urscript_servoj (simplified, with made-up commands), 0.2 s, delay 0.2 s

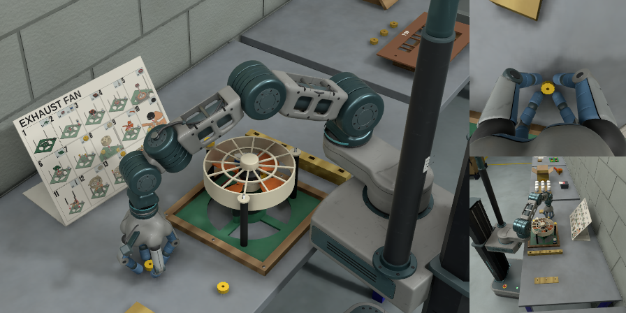R joints 3 -77 58 64 0 58 90, 358 478 818, 0 0 -100, 97 -25 0, 35, tips 0 -27 157, 27 0 157, 0 27 157, -27 0 158. Torso joints 577. Base. Camera -609 1089 2024, 58 -52 -63, -67 -74 0
servoj([0.0481, -1.3518, 1.0055, 1.1169, -0.0026, 1.0200, 1.5636])
rq_move(199)
set_thumb([0.000, -0.027, 0.157])
set_index([0.027, 0.000, 0.157])
set_middle([0.000, 0.027, 0.157])
set_ring([-0.027, 0.000, 0.158])
set_torso([0.577])
set_base([0.000, 0.000, 0.0000])

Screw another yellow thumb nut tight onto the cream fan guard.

servoj([0.0474, -1.3510, 1.0061, 1.1160, -0.0028, 1.0203, 1.5635])
rq_move(244)
set_thumb([0.000, -0.016, 0.157])
set_index([0.017, 0.000, 0.158])
set_middle([0.000, 0.017, 0.157])
set_ring([-0.020, 0.000, 0.158])
set_base([0.000, 0.000, -0.0002])
